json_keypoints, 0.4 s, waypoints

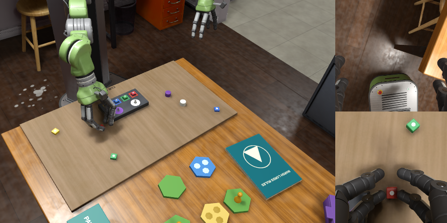R 453 -546 49, 41 -12 -90, -28 -96 0, 17, tips 18 -17 146, 18 16 146, -18 17 147, -18 -16 147. L 519 110 99, 19 -16 -97, -6 -99 15, 126, tips 18 74 147, 18 -74 147, -18 -74 147, -18 74 147. Camera 929 -1076 832, -29 64 -71, 87 49 7
{"right": {"points": [403.7, -531.8, 157.2, 458.0, -528.1, 48.7, 447.7, -563.5, 48.6], "thumb": [18.4, -16.5, 146.1], "index": [18.4, 16.3, 146.5], "middle": [-18.4, 16.5, 146.6], "ring": [-18.4, -16.5, 146.8]}, "left": {"points": [496.8, 130.0, 215.6, 514.7, 38.3, 110.6, 524.0, 182.3, 88.1], "thumb": [18.4, 74.0, 146.6], "index": [18.4, -74.1, 146.5], "middle": [-18.4, -74.1, 146.5], "ring": [-18.4, 74.1, 146.5]}}

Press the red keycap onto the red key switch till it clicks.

{"right": {"points": [403.5, -531.9, 149.6, 456.2, -534.5, 41.1, 449.5, -557.5, 41.1], "thumb": [18.4, -9.9, 147.1], "index": [18.4, 8.8, 146.5], "middle": [-18.4, 8.6, 146.7], "ring": [-18.4, -7.5, 146.9]}, "left": {"points": [496.8, 129.9, 215.5, 514.8, 38.2, 110.6, 524.0, 182.3, 88.0]}}
